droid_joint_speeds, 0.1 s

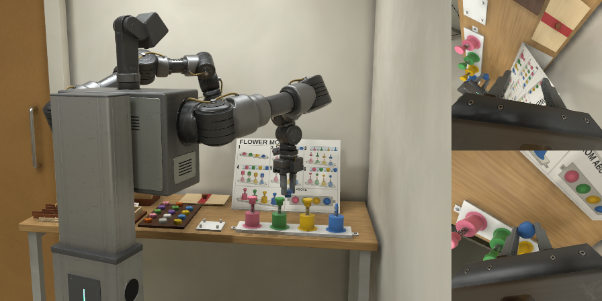R joints 102 29 -120 83 -68 13 -101, 593 -288 114, 0 0 -100, 90 -43 1, 32. L joints 114 -4 -114 52 -68 36 91, 657 4 302, 11 -22 -97, 88 47 0, 63. Torso joints 732. Base. Camera -1122 -854 574, 89 42 -17, 43 -90 -1

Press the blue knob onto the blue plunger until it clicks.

[0.26, 0.47, -0.07, 0.22, -0.14, 0.08, -0.17, 0.82, 0.00, 0.00, -0.01, -0.02, 0.00, 0.02, -0.01, 0.43, -0.003, 0.000, 0.000, 0.00]
